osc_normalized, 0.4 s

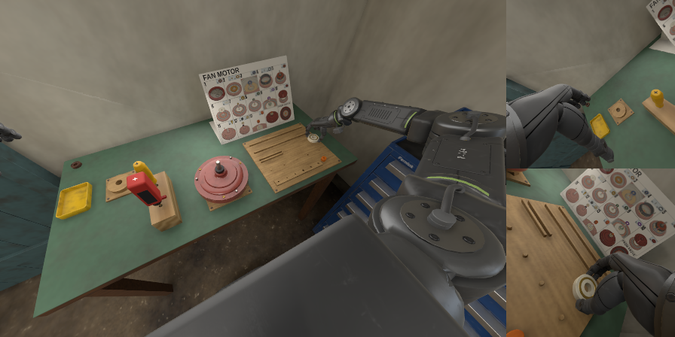R 496 -534 51, 0 0 -100, 94 35 0, 42, tips 13 13 104, 20 67 105, 5 68 105, -8 35 48, -18 34 43. L 502 269 348, 0 0 -100, -100 0 0, 81, tips 13 10 103, 18 -89 104, 3 -90 105, -11 -90 102, -24 -88 86. Base. Camera 119 -35 571, 53 -27 -80, -46 -89 0

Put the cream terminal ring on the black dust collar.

[0.017, 0.536, 0.163, -0.007, 0.004, 0.000, 0.33, 0.000, 0.000, 0.000, 0.000, 0.000, 0.000, 0.000, 0.000, 0.000, 0.000, 0.000, 0.000, 0.000, 0.000, 0.000, 0.000, 0.000, 0.000, 0.000, 0.000, 0.000, -1.00, 0.000, 0.000, 0.000, 0.000, 0.000, 0.000, 0.000, 0.000, 0.000, 0.000, 0.000, 0.000, 0.000, 0.000, 0.000, 0.000, 0.000, 0.000]
